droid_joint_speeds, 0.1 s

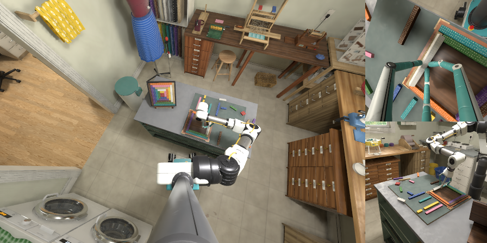R joints 52 46 -81 118 62 -107 0, 411 -254 61, -17 -32 -93, 29 89 -36, 16, tips 0 -18 199, 10 8 198, -9 9 198. Torso joints 485. Base. Camera 34 -9 1164, 36 0 -93, -1 -100 0

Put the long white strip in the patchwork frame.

[0.11, 0.00, -0.13, -0.01, 0.06, 0.08, 0.03, 0.99, 0.000, 0.000, 0.000, 0.000, 0.000, 0.000, 0.000, 0.000, 0.000, 0.000, 0.000, 0.000, 0.00]
